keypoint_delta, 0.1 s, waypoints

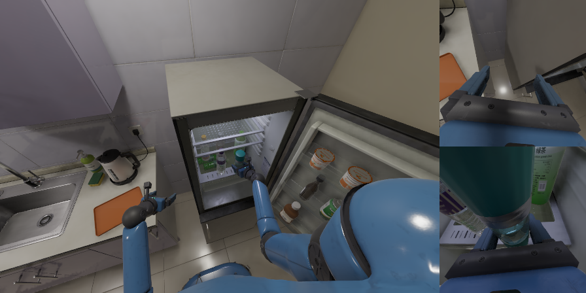R 121 792 597, -37 47 80, 91 0 42, 62. L -280 702 339, 9 71 70, 99 0 -13, 94. Base. Head -16 46. Camera 922, 0 72 70, 100 0 0

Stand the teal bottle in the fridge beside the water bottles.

R484506550510499502475500491 L499500500501499500501499500 E503501
